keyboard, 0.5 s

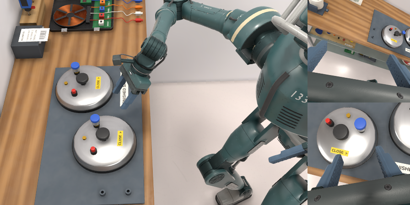R -106 960 751, -51 83 -24, -42 0 91, 60. L 254 689 314, -74 67 3, -12 -17 98, 110. Base. Camera 1123, 0 80 61, 100 0 0

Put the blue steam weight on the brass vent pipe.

R> d3 r1 w1
